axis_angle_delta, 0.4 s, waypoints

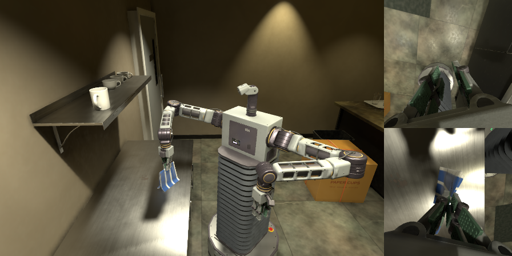R 529 -267 136, 0 1 -100, -32 95 1, 4. L 458 359 141, 0 -1 -100, 96 -27 0, 29. Camera 1216 727 944, -62 -67 -41, -73 68 -3

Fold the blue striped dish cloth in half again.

right position: -1.6 8.2 4.4; rotation: 0.10 0.06 0.99 9.9; gripper: 0.5
left position: 0.0 0.0 0.0
